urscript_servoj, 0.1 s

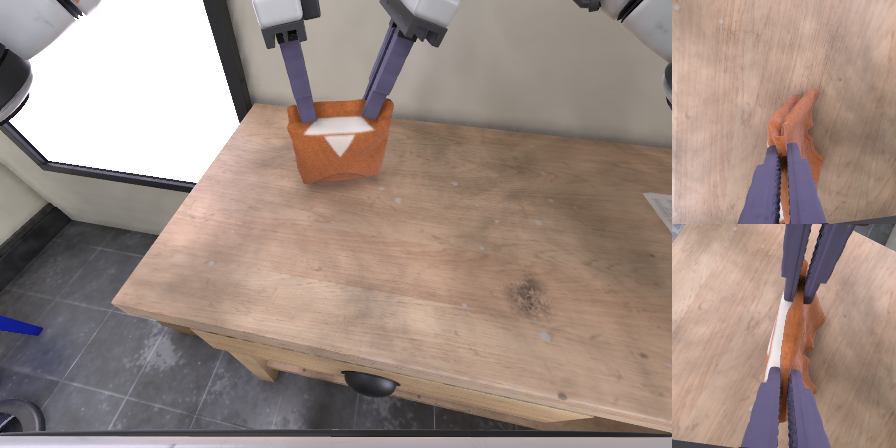R joints 99 15 -78 54 -76 97 -55, 572 -54 347, -4 31 -95, 99 14 0, 9. L joints 99 11 -75 59 94 -102 -32, 562 47 346, 2 -15 -99, 99 14 0, 8. Torso joints 347. Base. Head 0 52. Camera 145 0 588, 62 0 -79, 0 -100 0
servoj([1.7348, 0.2572, -1.3528, 0.9363, -1.3256, 1.6973, -0.9588]) # right
rq_move(238) # right
servoj([1.7358, 0.1992, -1.3171, 1.0266, 1.6451, -1.7738, -0.5657]) # left
rq_move(239) # left
set_torso([0.347])
set_base([0.000, 0.000, 0.0000])
set_head([0.0014, 0.9065])

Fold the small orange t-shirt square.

servoj([1.7611, 0.2436, -1.3468, 0.8957, -1.3160, 1.7448, -1.0234]) # right
rq_move(242) # right
servoj([1.7606, 0.1837, -1.3084, 1.0353, 1.6498, -1.7959, -0.4843]) # left
rq_move(241) # left
set_head([0.0025, 0.9065])
